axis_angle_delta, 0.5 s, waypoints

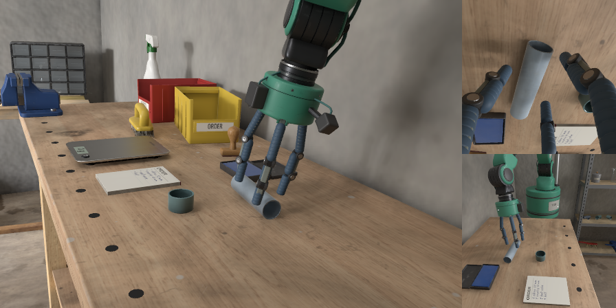R 485 -632 927, 23 -1 -97, -14 99 -4, 77. Camera 350 69 1201, 25 -92 -29, -96 -28 5

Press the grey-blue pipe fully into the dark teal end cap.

position: 0.5 0.0 -2.3; rotation: -0.71 -0.40 0.58 0.2
